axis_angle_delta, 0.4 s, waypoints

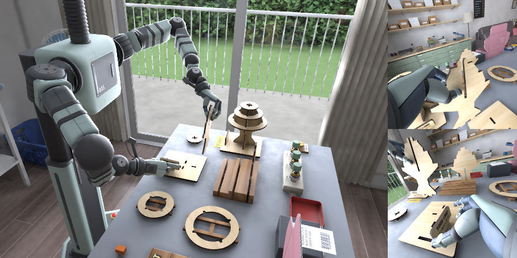R 369 -49 57, 10 87 -49, 99 -11 0, 61, tips 13 -10 103, 12 89 104, 6 37 62, -8 34 55. L 495 106 193, 5 -64 -76, -99 9 -14, 1, tips 14 -31 104, 19 -46 106, 4 -44 104, -10 -41 102. Base. Camera 683 -836 710, -22 83 -51, 96 27 1

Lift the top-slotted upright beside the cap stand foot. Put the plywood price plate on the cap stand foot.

right position: -0.1 -1.0 3.1; gripper: 6.1; thumb: 0.0 -0.1 0.0; index: 0.0 0.0 0.0; middle: 0.0 0.0 0.0; ring: 0.0 0.0 0.0
left position: 0.0 0.0 0.0; gripper: 0.0; thumb: -0.2 -1.7 -0.7; index: -0.1 0.9 -0.3; middle: 0.0 0.3 -0.2; ring: 0.0 0.3 -0.1
